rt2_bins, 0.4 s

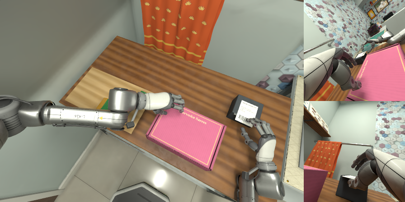R 729 -220 95, 69 59 -41, 53 -2 85, 39, tips 14 23 134, 25 78 135, 6 78 136, -11 78 131. L 621 90 153, 26 -39 -88, -50 73 -47, 54, tips 13 -16 134, 25 -85 135, 6 -86 135, -11 -86 131. Base. Camera 385 37 729, 37 24 -90, 47 -88 -4

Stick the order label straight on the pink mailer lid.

0 144 128 125 128 128 128 159 128 128 128 128 128 128 128 128 128 128 128 128 128 128 128 128 128 128 122 128 128 128 128 128 128 128 128 128 128 128 128 128 128 128
